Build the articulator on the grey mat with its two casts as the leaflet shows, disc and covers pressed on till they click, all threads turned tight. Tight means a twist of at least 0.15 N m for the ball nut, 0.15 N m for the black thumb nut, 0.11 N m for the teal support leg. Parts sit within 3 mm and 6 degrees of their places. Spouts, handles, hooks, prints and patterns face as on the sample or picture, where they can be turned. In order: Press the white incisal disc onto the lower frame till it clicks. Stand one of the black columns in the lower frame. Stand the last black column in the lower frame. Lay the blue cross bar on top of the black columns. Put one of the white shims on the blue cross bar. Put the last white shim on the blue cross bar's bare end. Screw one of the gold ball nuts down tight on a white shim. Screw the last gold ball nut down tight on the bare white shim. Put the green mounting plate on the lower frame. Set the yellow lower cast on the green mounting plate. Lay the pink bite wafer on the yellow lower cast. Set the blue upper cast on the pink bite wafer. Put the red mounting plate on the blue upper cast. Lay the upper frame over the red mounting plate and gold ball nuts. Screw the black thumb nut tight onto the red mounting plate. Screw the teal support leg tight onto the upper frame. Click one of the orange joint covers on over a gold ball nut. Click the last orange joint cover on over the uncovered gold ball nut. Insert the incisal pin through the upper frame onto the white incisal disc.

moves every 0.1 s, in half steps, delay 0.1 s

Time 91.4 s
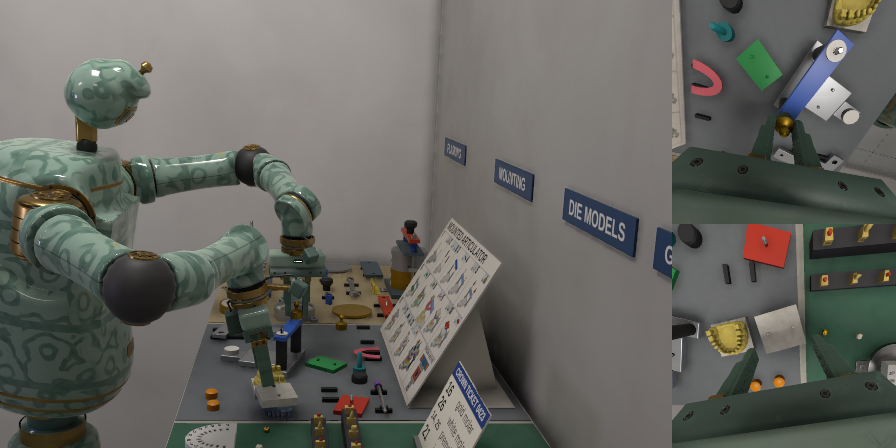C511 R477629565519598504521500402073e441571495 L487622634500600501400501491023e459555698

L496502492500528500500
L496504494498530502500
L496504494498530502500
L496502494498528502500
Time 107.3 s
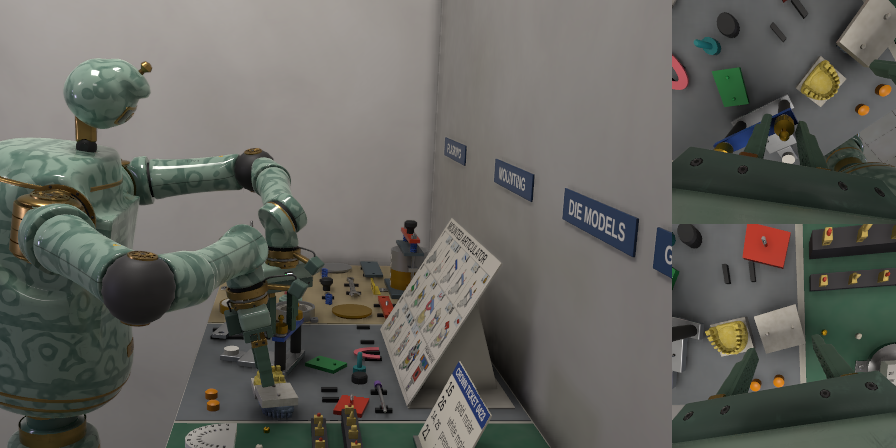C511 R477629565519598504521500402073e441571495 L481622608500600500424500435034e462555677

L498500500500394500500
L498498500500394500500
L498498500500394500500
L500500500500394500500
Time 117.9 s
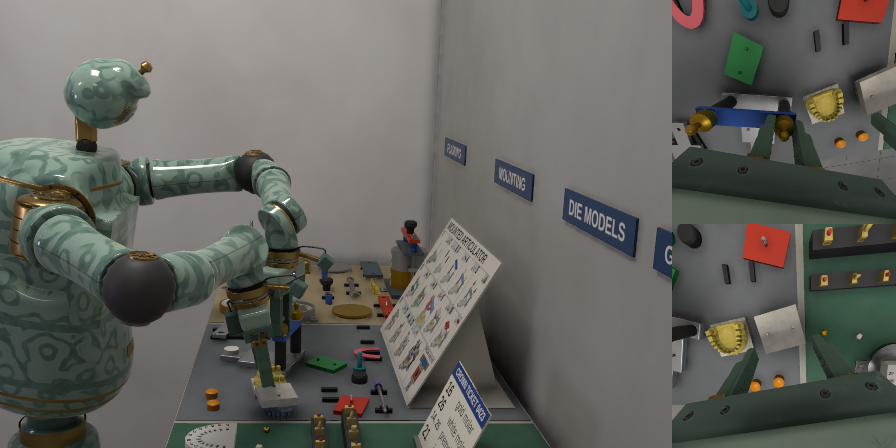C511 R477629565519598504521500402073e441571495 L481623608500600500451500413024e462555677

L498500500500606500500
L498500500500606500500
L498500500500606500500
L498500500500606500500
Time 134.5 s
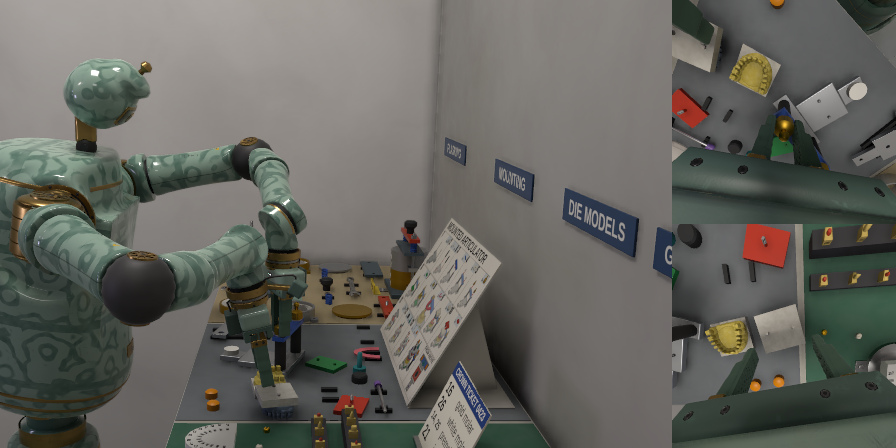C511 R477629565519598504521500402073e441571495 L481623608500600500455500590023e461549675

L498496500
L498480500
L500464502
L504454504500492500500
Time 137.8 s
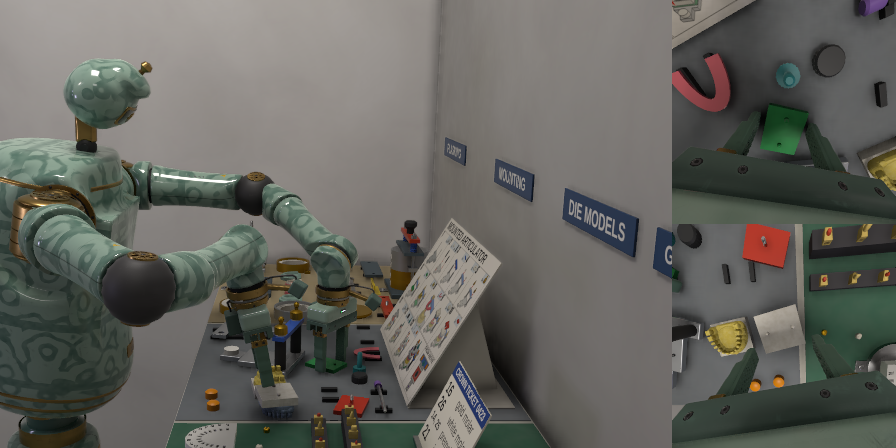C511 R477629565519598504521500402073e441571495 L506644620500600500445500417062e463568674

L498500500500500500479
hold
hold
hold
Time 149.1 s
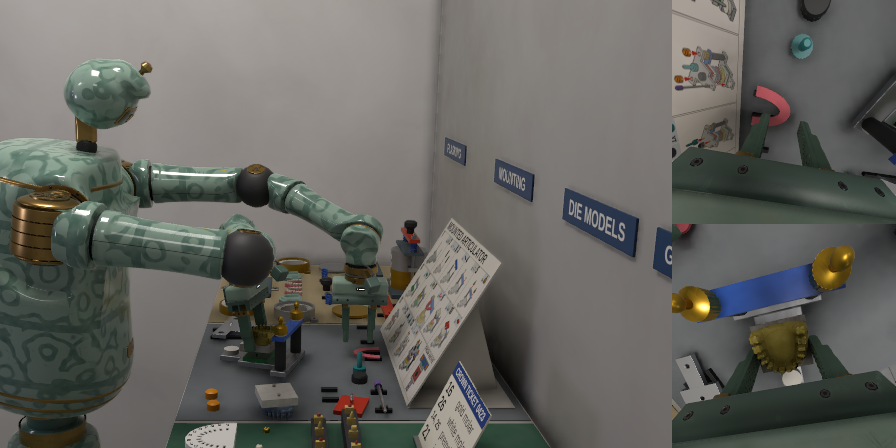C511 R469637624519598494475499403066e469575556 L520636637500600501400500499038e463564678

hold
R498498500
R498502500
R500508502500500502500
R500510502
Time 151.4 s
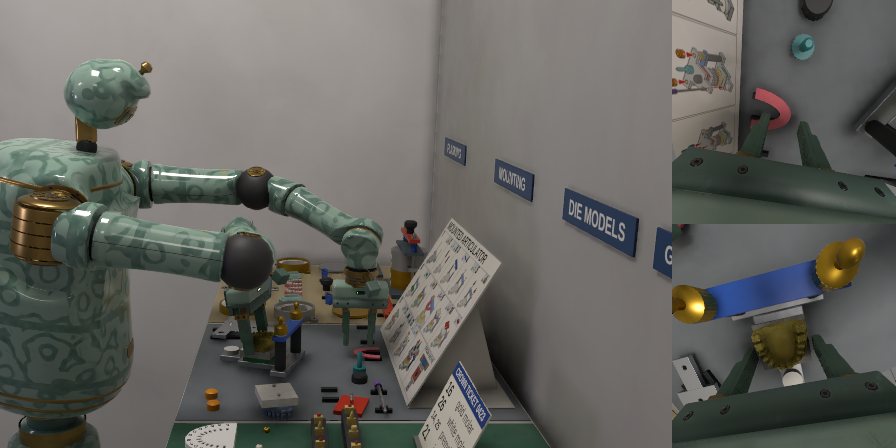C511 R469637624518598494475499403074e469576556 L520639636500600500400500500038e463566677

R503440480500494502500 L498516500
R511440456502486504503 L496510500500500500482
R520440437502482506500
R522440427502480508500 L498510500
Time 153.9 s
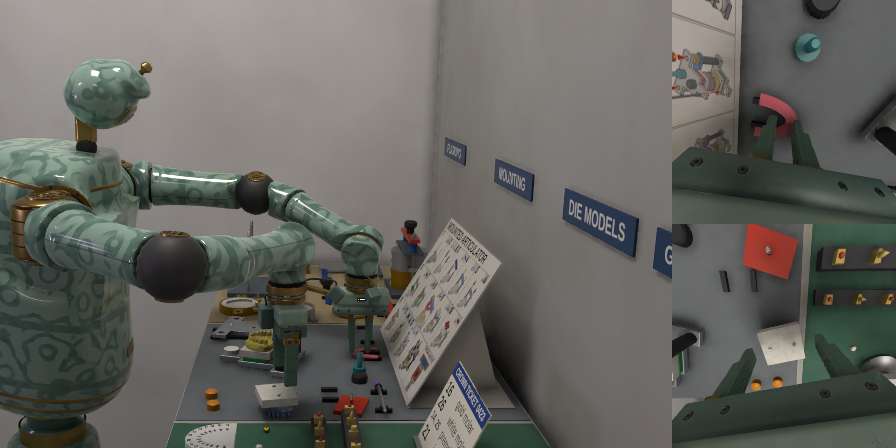C511 R485629566500600500526500404080e450566503 L521641636501600500400501500020e463567676

hold
hold
L500500500500500500517
hold
hold
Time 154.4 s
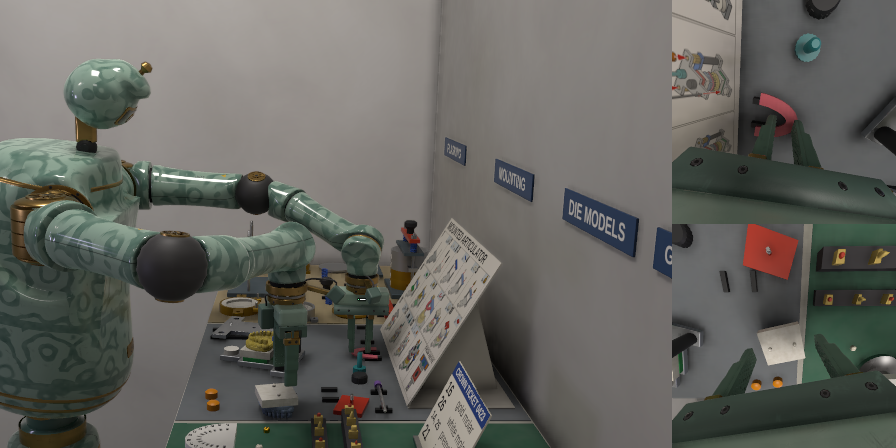C511 R485629566500600500526500404080e450566503 L521641636501600500400501500036e463567676

hold
hold
L498492500
L496482500
L496474502
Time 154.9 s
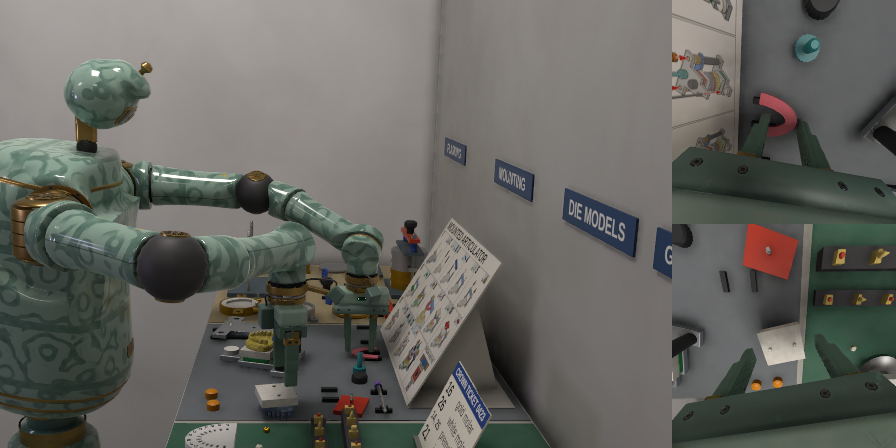C511 R485629566499600500526500404080e450566503 L521640636501600500400501500037e463567676

L498470502500500502500
L498476500
L498488498
L500496500
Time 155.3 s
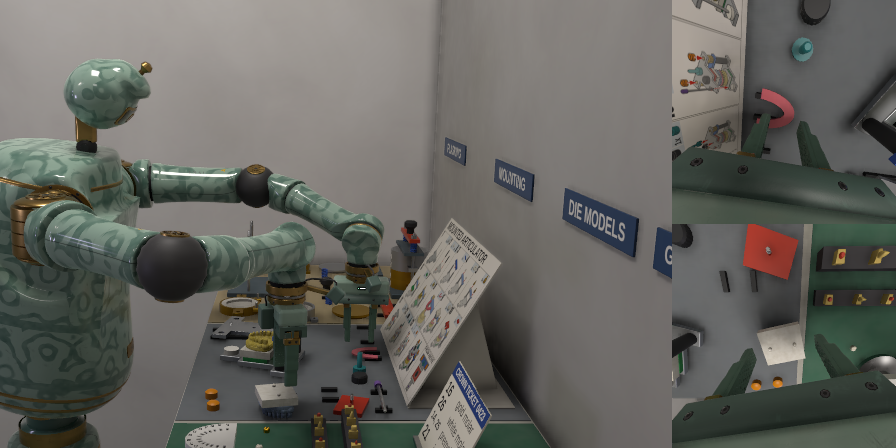C511 R485629566499600500526500404080e450566503 L520635636500600500400500500037e463564677

L500498502
hold
hold
L496510500
L492522500
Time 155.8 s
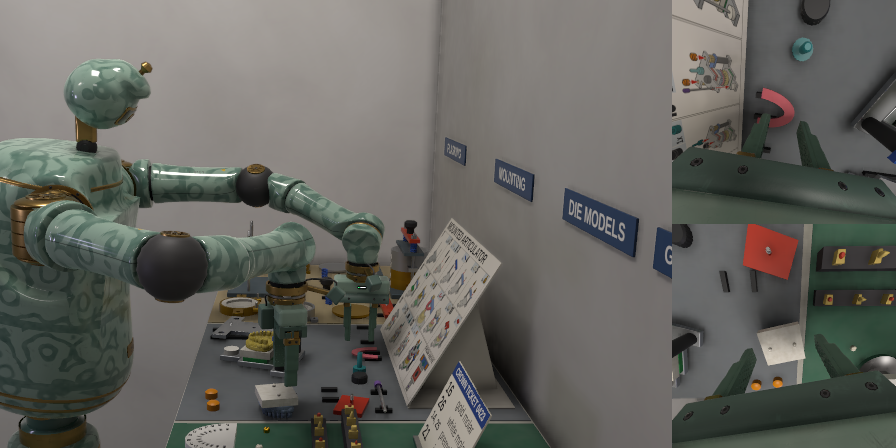C511 R485629566499600500526500404080e450566503 L520635636500600500400500500037e463563677

L494528500500502500500
L496528500
L496522500
L498514500
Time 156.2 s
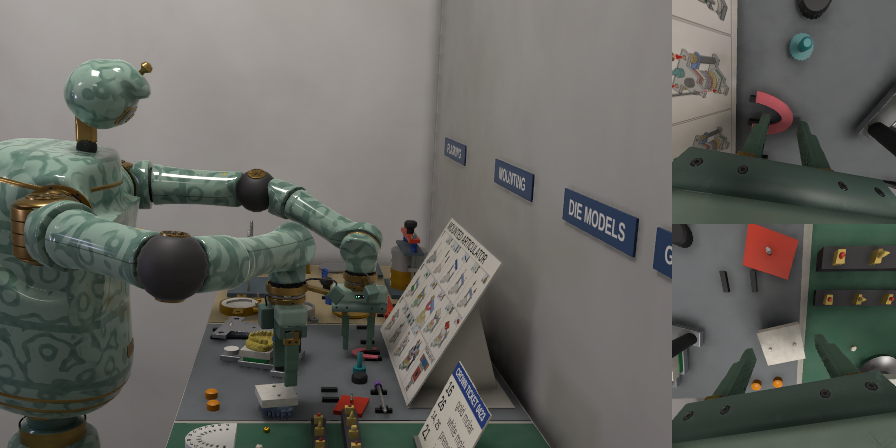C511 R485629566499600500526500404080e450566503 L519641636500600500400500501037e463567677

hold
L498510500500500500483
hold
hold
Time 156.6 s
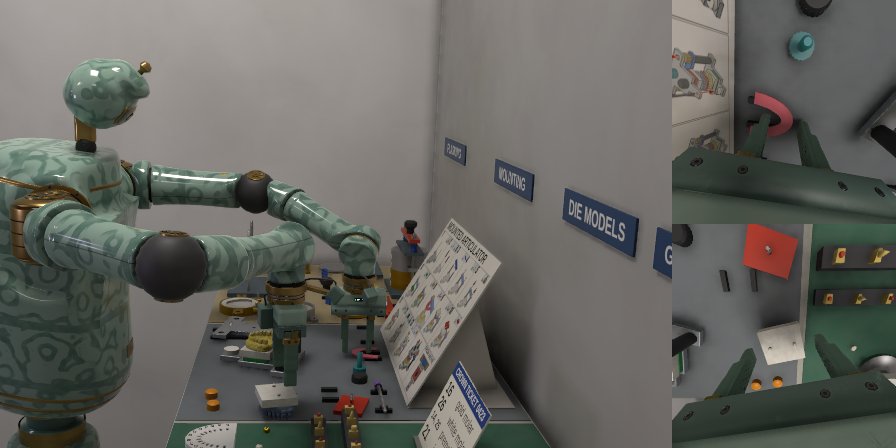C511 R485629566500600500526500404080e450566503 L519641636501600500400501500037e463567677

hold
hold
hold
L500500500500500500500
hold
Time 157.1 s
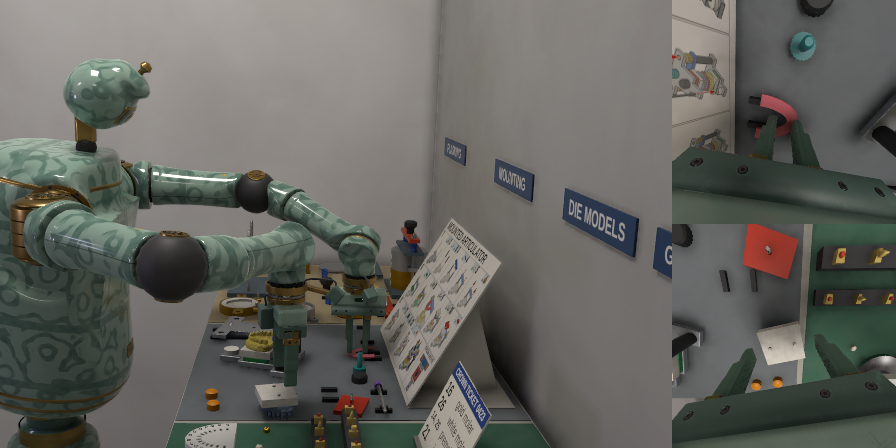C511 R485629566500600500526500404080e450566503 L519641636501600500400501500020e463567677

hold
hold
L500500500
hold
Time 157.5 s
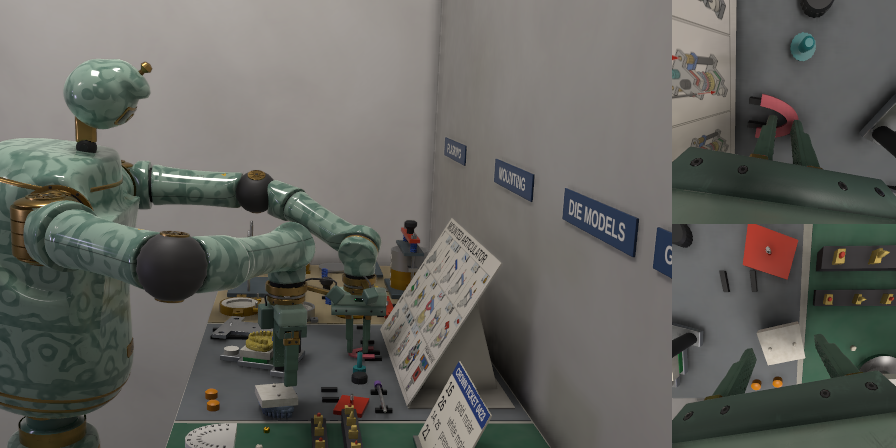C511 R485629566500600500526500404080e450566503 L520641636501600501400501500020e463567677

hold
L498500500
hold
L500500500500500500517
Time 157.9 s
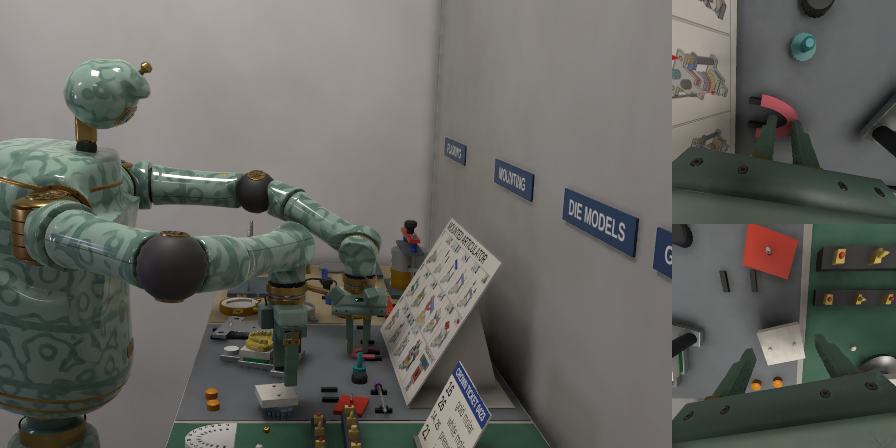C511 R485629566500600500526500404080e450566503 L520641636501600500400501500020e463567677

hold
hold
L498498500
L496492500
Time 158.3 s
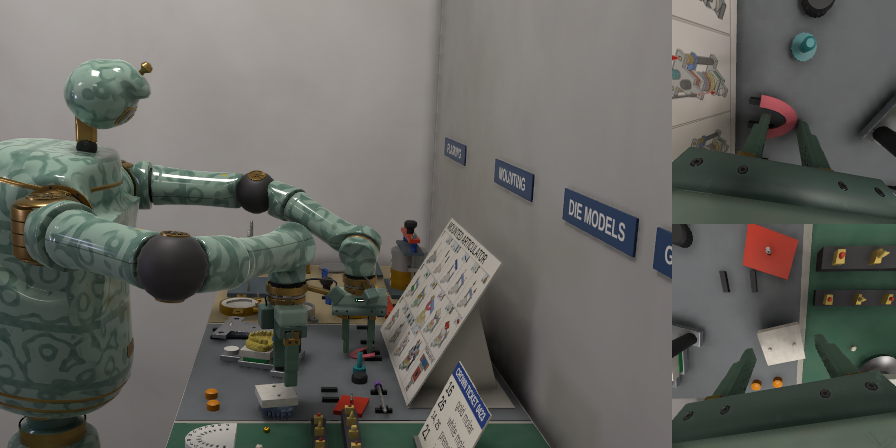C511 R485629566499600500526500404080e450566503 L520641636501600501400501500037e463567677

L496482502498500502500
L498474502
L500472500
L498476500
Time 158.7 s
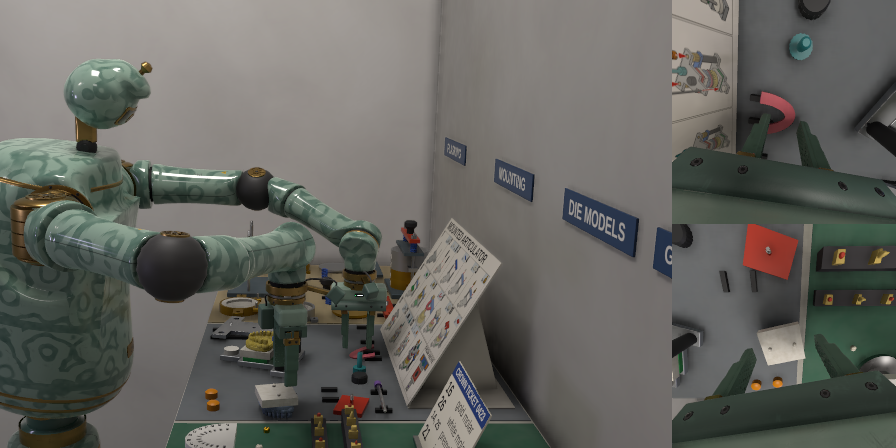C511 R485629566499600500526500404080e450566503 L519638636500600500400500500037e463565678

L498486500
L498494500
hold
L500498500
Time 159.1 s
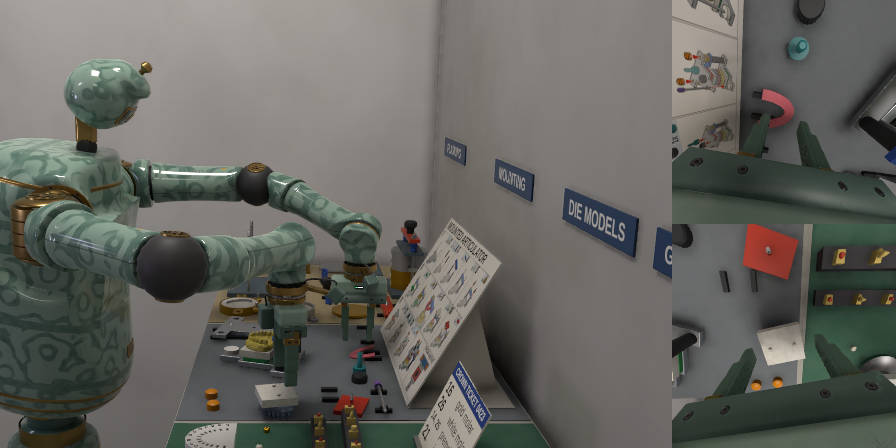C511 R485629566499600500526500404080e450566503 L519635636500600500400500500037e463563679

hold
hold
L500498500498488500503
L502498498496472500509
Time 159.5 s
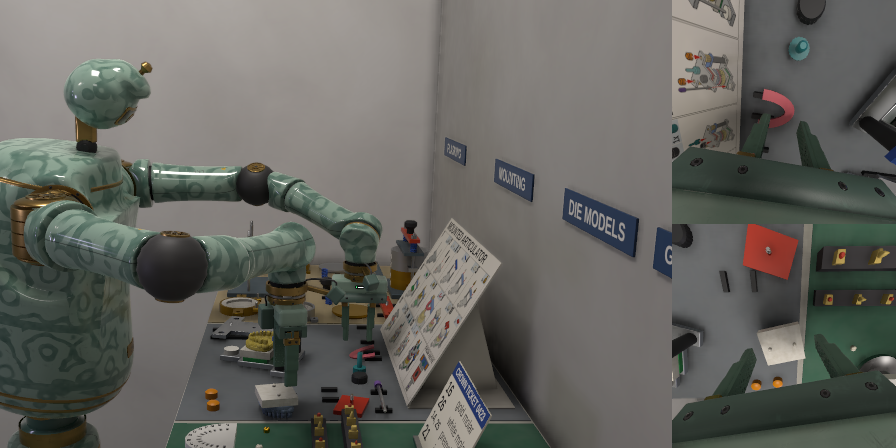C511 R485629566499600500526500404080e450566503 L519635636500600500400500499037e463563679

L504496498492452498500
L506496498490438496507
L508494498488432496500
L510494496488430494506
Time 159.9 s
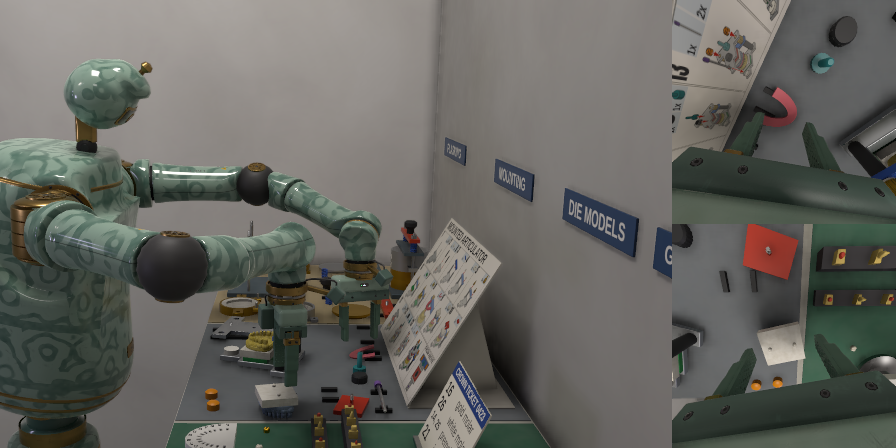C511 R485629566499600500526500404080e450566503 L520634636503600494408501462053e463563681

L512494498490426492500
L510494498490426490507
L510494500492428490500
L512492500492428488506
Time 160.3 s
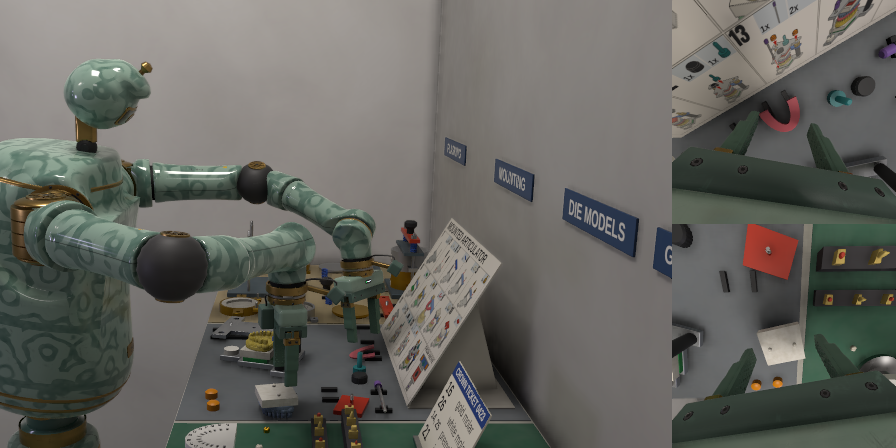C511 R485629566499600500526500404080e450566503 L523633635514599491441501419066e462563686

L512492500494430488500
L508494502496434488503
L506496502498450492500
L504498502500468494500
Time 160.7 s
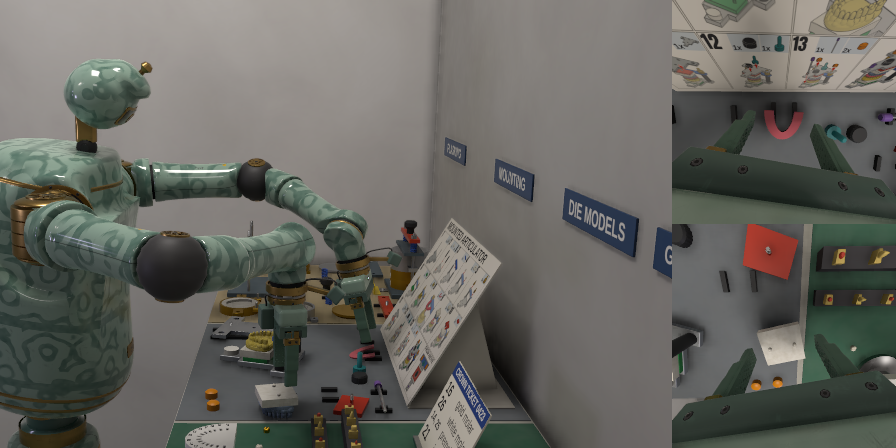C511 R485629566499600500526500404080e450566503 L525632636526597497488500401075e462562688

L502498502500482498500
hold
L498498500500498500500
hold
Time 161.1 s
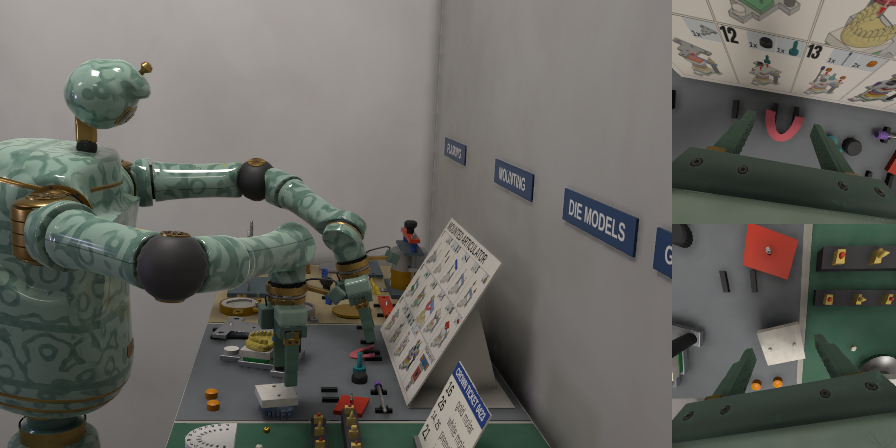C511 R485629566499600500526500404080e450566503 L526632636527596500499500400075e462561686

hold
hold
L500514500502500502500
L498528500504500506500
L496536500504500506500
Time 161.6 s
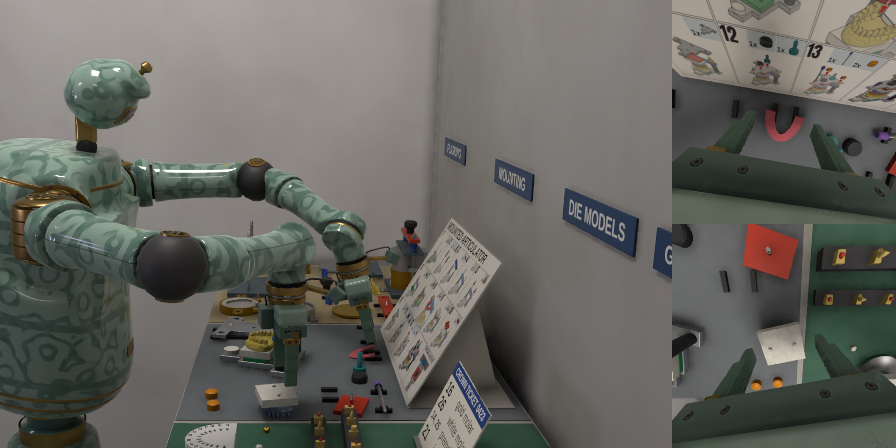C511 R485629566500600500526500404080e450566503 L526633636527596501499501400075e462562686

L498536500502500504500
L498528500
L500518500
hold
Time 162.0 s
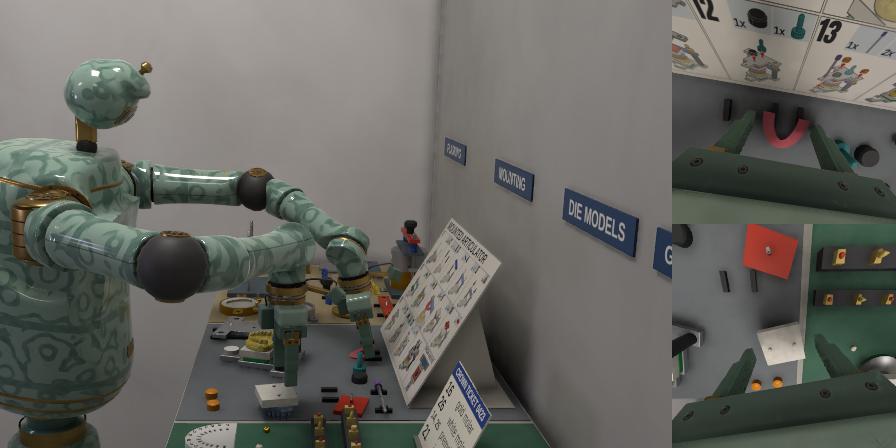C511 R485629566499600500526500404080e450566503 L526641636523597502499503400075e463567682

hold
L498498500500500500483
hold
hold
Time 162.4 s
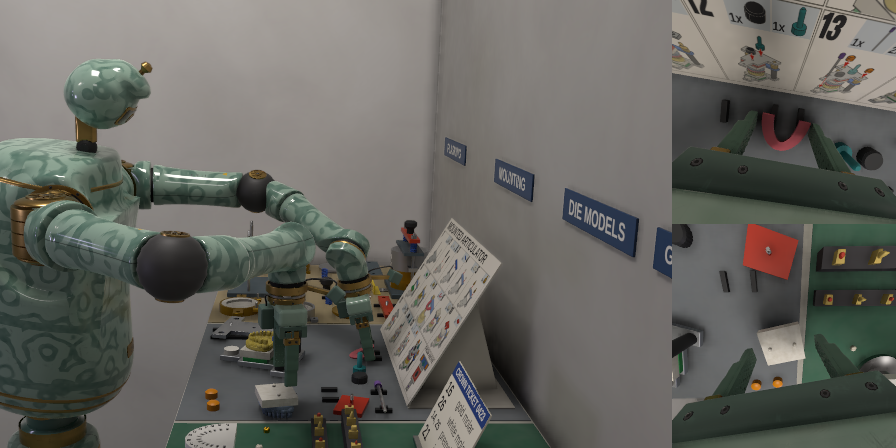C511 R485629566499600500526500404080e450566503 L526642636523597502499503400061e463567682

hold
L500500502500500500496
hold
hold
L498498500
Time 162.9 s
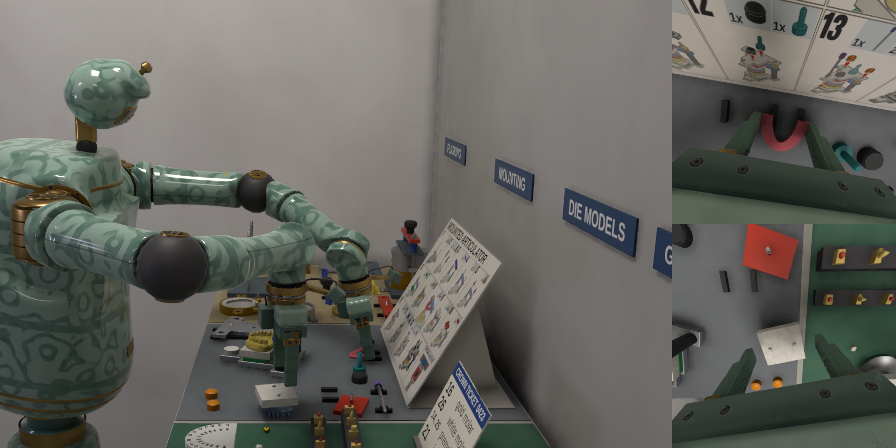C511 R485629566499600500526500404080e450566503 L526642636523597502499503400061e463567682

hold
L498496500
L496482500
L490464498
L470446491
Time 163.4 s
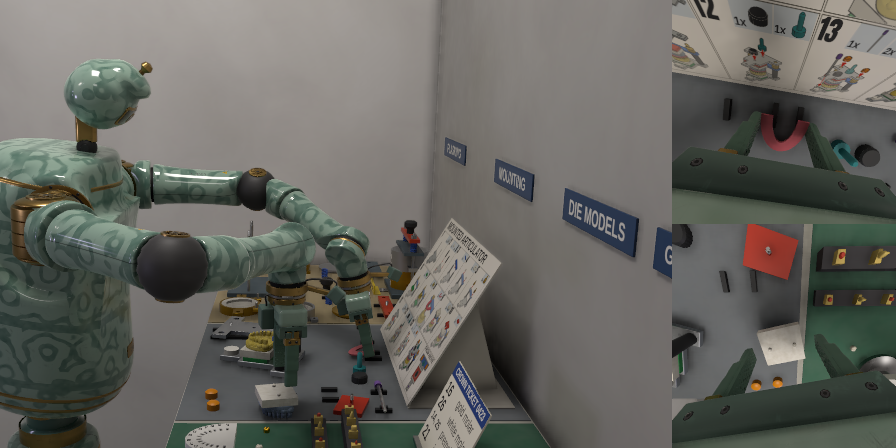C511 R485629566499600500526500404080e450566503 L525639636523597502499503400061e463566683

L450434486
L440426486500500500500
L436424484
L435422482
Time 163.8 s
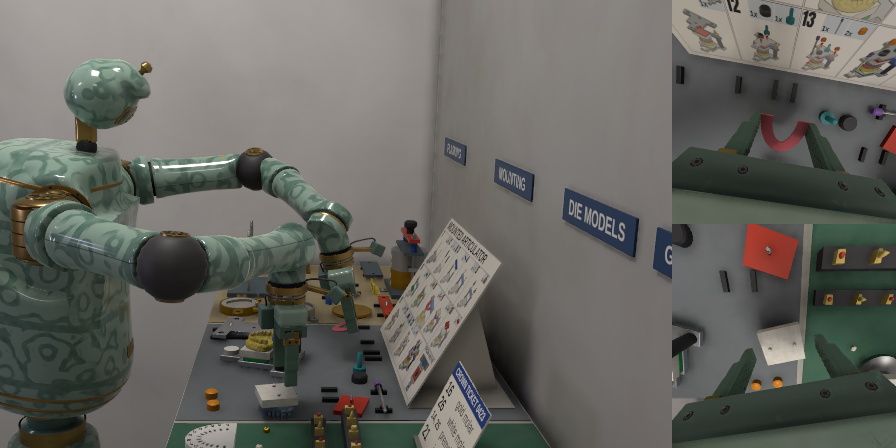C511 R485629566499600500526500404080e450566503 L515625633524597502499503400061e461556689

L433424482
L429432482500502504500
L423444481500504506500
L411474477499510516500
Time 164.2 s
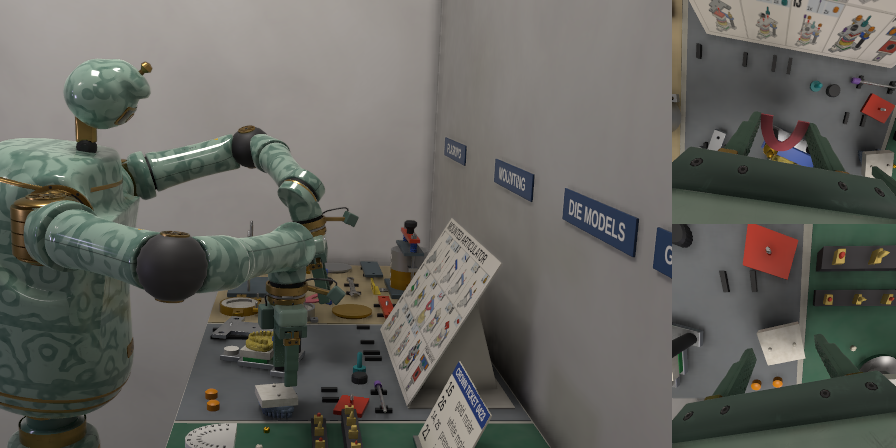C511 R485629566499600500526500404080e450566503 L500610629523597502498503400061e458544693

L401504475497518526500
L401526477497522532500
L409538479499520530500
L438562484499512518500
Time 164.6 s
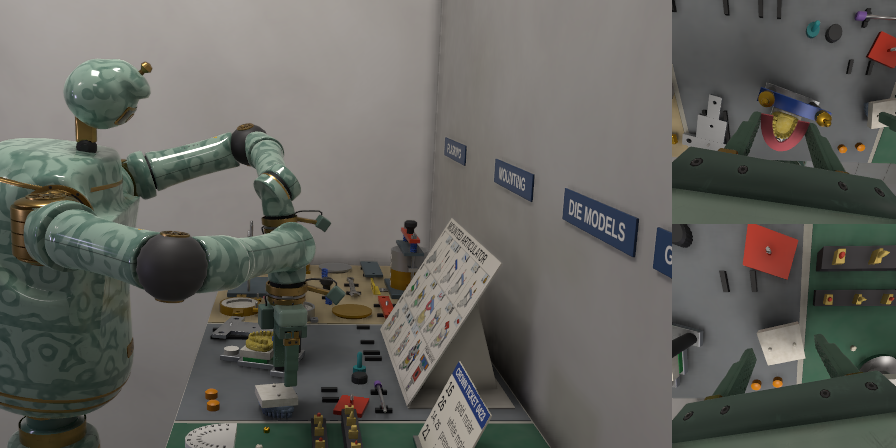C511 R485629566499600500526500404080e450566503 L479612625505600500485500401061e458543694

L470578491
L490566498500502502500
L496542500
L498522500
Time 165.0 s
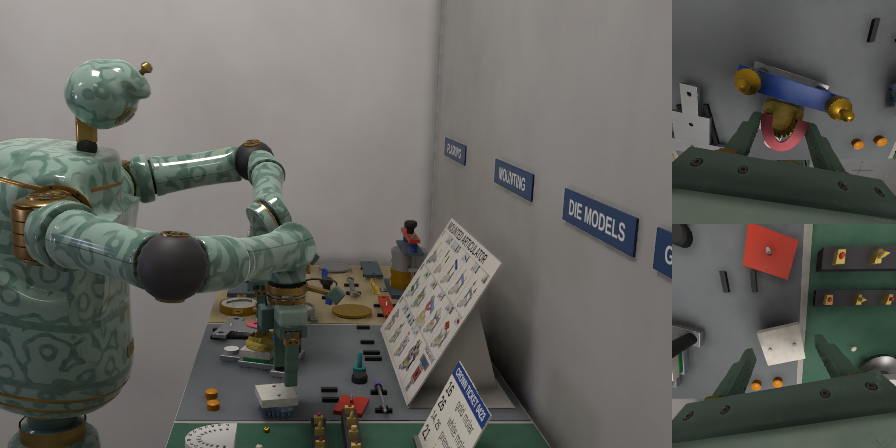C511 R485629566499600500526500404080e450566503 L474626623500600500481500402061e460551692

hold
L500502500
hold
hold
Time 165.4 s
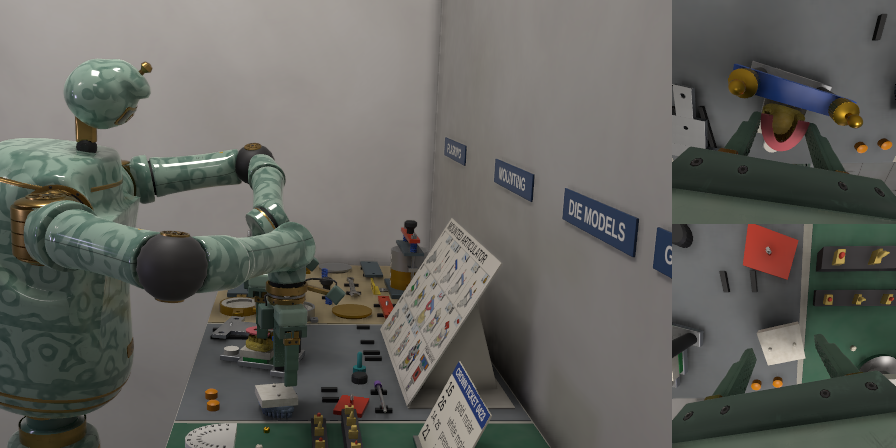C511 R485629566500600500526500404080e450566503 L473628623500600500481500402061e460553692

hold
L498500502
L498504502502498500500
L498510502504498500500
L498510502
L498508502
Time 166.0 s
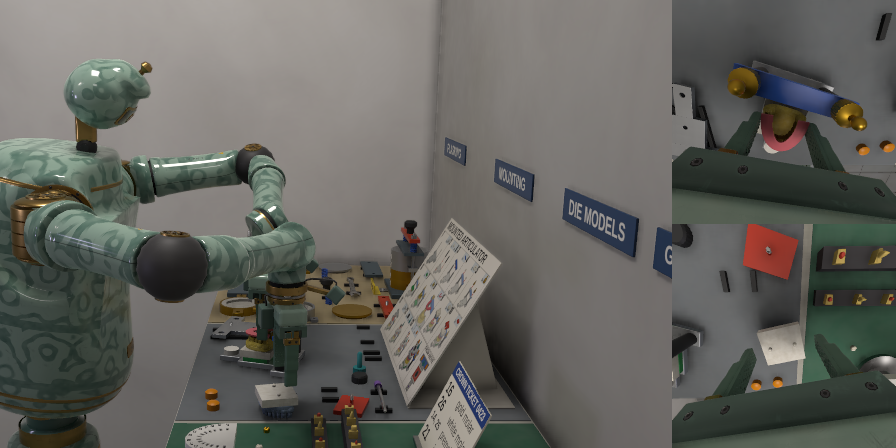C511 R485629566499600500526500404080e450566503 L473629623500600501482501402061e461554691

hold
hold
L500500500
hold
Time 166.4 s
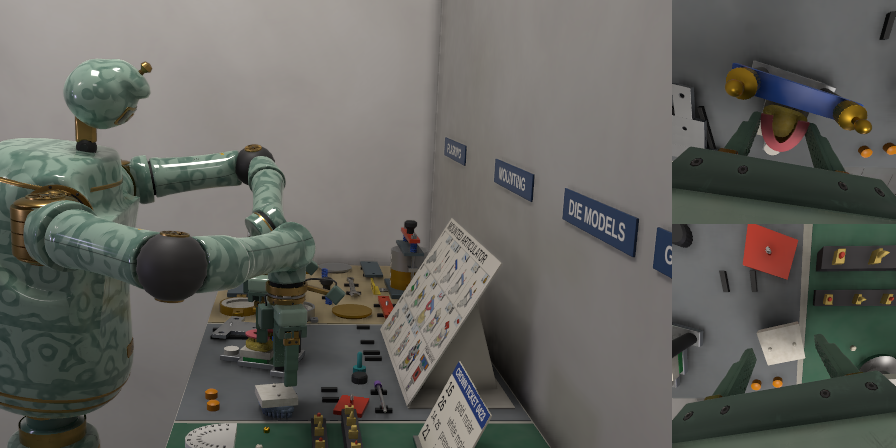C511 R485629566500600500526500404080e450566503 L473630624500600502482502402061e461554691

hold
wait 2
L498500500500500500510
L498500500500500500508
hold
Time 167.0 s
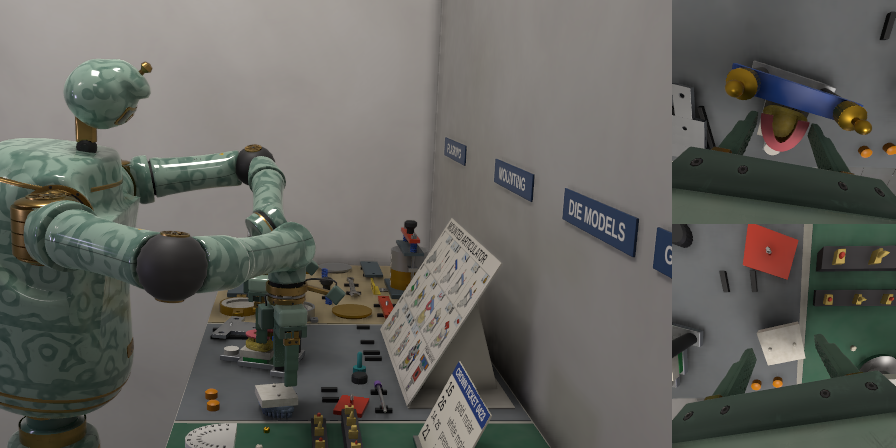C511 R485629566499600500526500404080e450566503 L473630624500600502482502402071e461554691

hold
R494506502 L500488500
R488520506 L500472502
R488532508500500502500 L491466524500500500504
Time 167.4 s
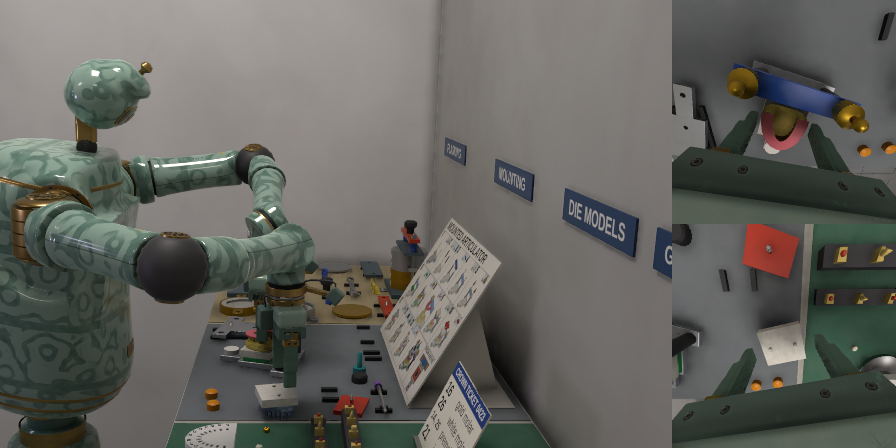C511 R484630566500600500526500404080e450566503 L473629624500600501482501402069e461554691

R492540504 L478476559
R498538502 L469488585498502500500
R500528502 L465498597
R500514500500500500477 L463508599500502500505
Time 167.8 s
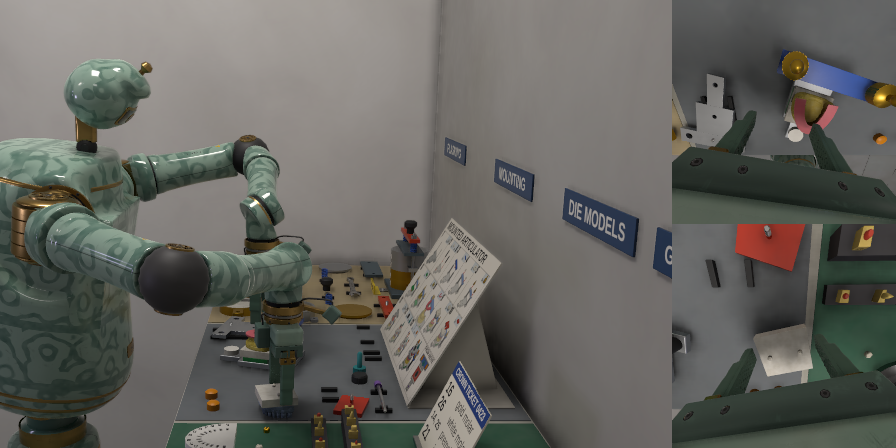C511 R483639567498600500527500404080e451570504 L469624637500600500481500402073e457550703

R498506500 L465518597
L465526595500500502503
L467532593
L471530579
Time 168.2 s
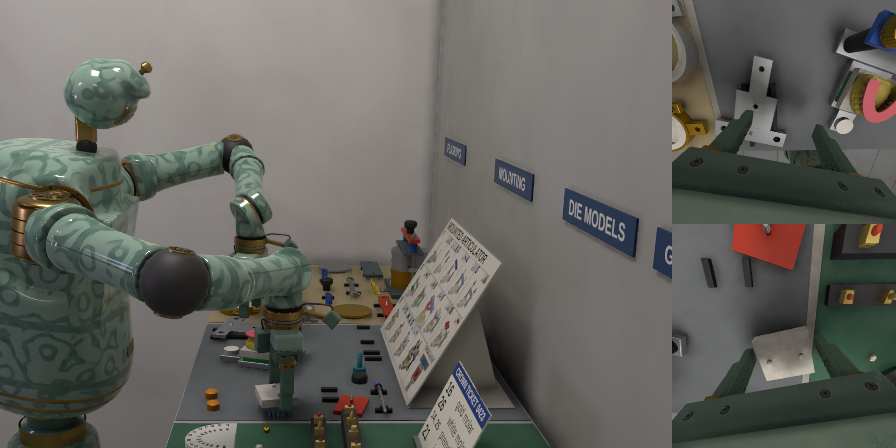C511 R483640567498600500527500404077e451571504 L461629658500600499481499402081e446551723

L478522555
L487512532
L494504514
hold
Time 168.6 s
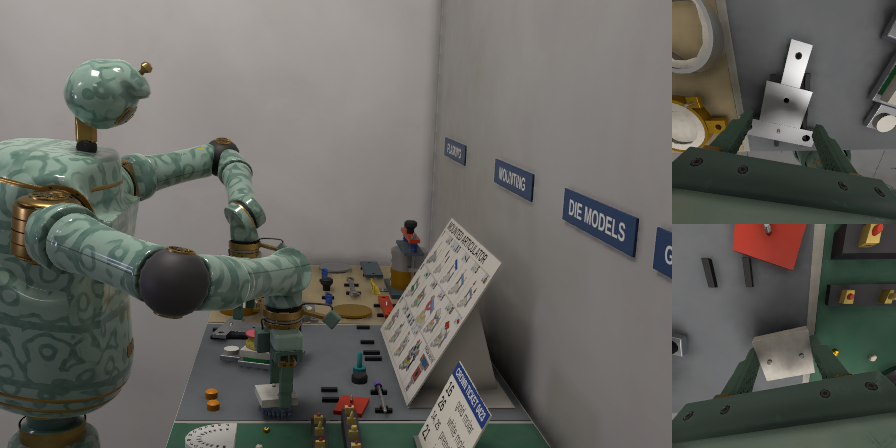C511 R483640567498600500527500404065e451571504 L457633669499600499481499402081e436554734

hold
R498482502
R498462510498502498500
R493444532500508498500 L498498500500502500500
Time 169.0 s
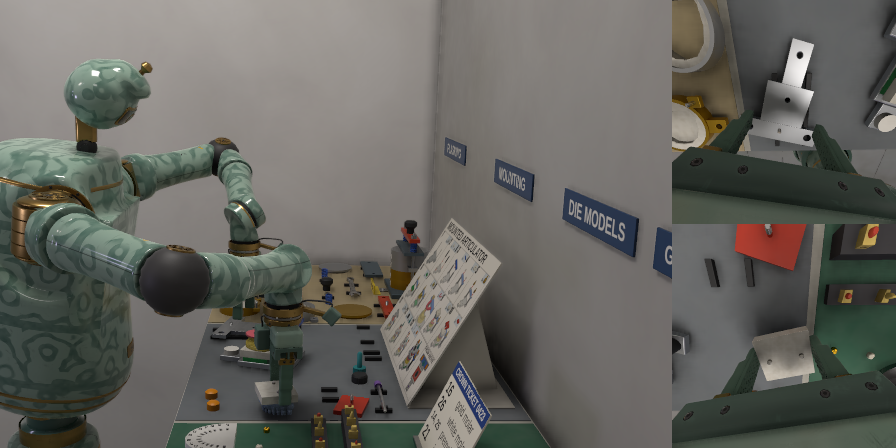C511 R483638568499600499526500403065e451571504 L457633669499600500481500402081e436554734

R488432554500514500500
R486426564500516502500 L500500500500500500500
R486422568500518500500
R486422568500518500500
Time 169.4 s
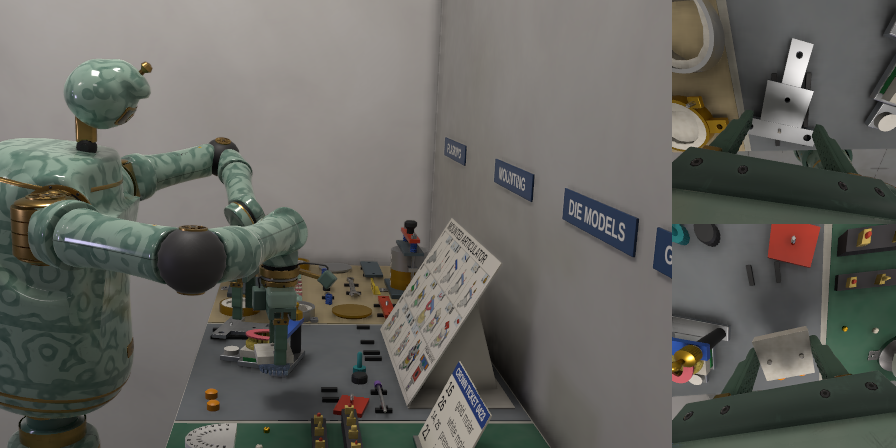C511 R481623579499600499516499401065e456565510 L457633669499600500480500402081e436554734

R486424568500516500500
R484430571500518500500
R483442577500518500500
R481468585500518500500
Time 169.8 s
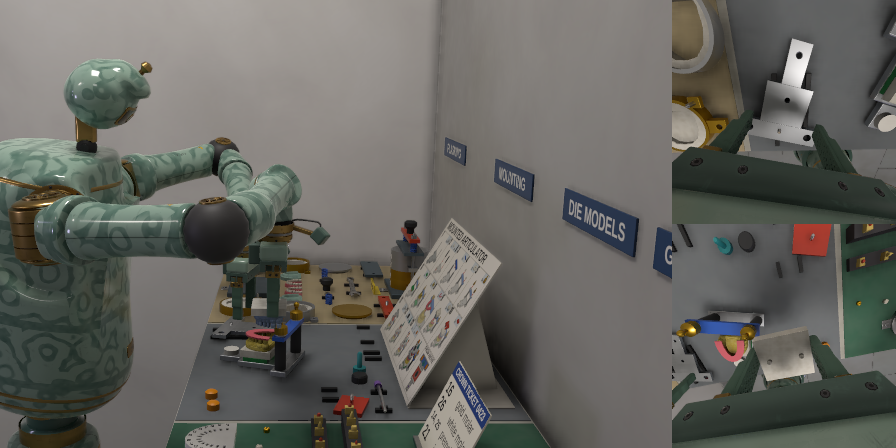C511 R478607595500600499502499400065e462557522 L457633668499600500480500402081e436554734

R481492593500520500500
R481512595500518500500
R481528591502516498500
R486552572502514498500
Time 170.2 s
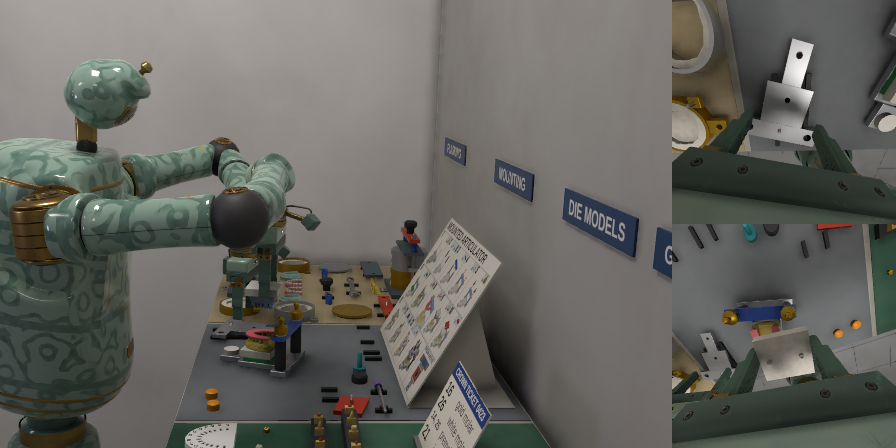C511 R474607615499600498488498401065e468556541 L457633669499600500480500402081e436554733

R490568546502510500500
R495560520
R500544506
R498524500
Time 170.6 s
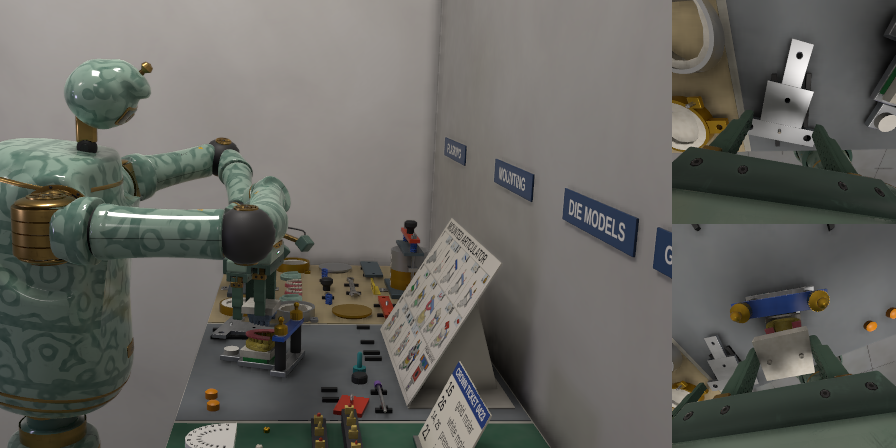C511 R472619624500600499482499402065e470565551 L457633669499600500480500402081e436554734

R498510498
hold
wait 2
R500500500
R500504498
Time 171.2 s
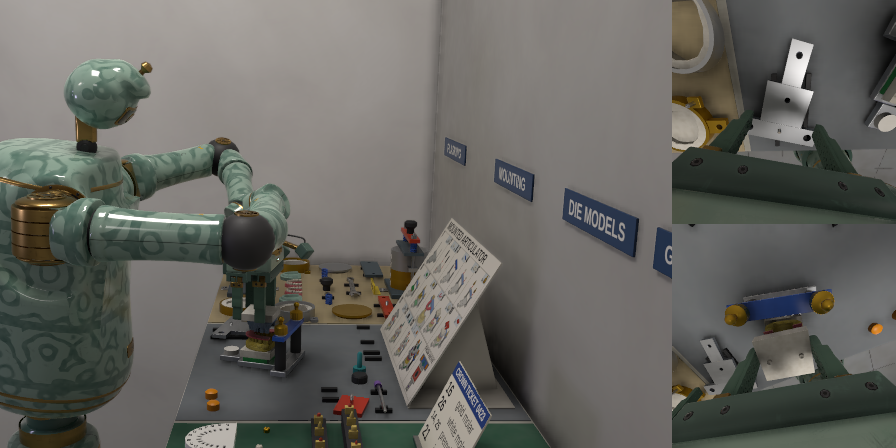C511 R472622624500600499482499402065e470567551 L457633669499600500480500402081e436554734

R498508498502500502500
R498510500
R500508500
R500504500
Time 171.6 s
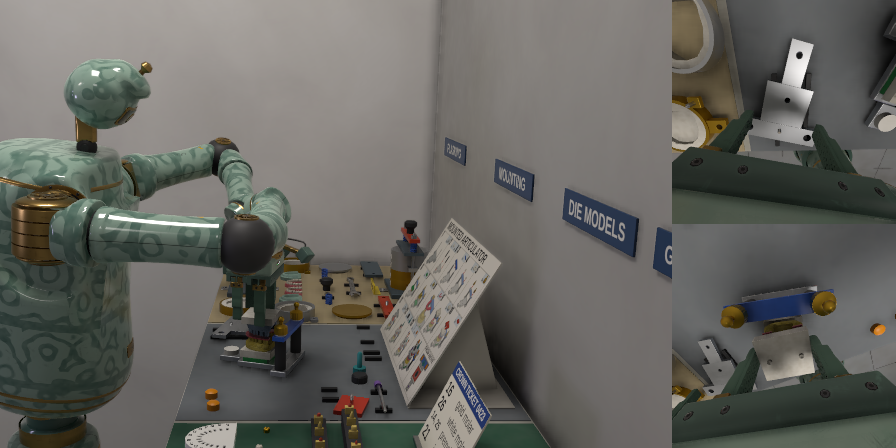C511 R472624623499600500482500402065e470569551 L457633668499600500480500402081e436554734

hold
hold
R498500498500500500510
R498500498500500500509
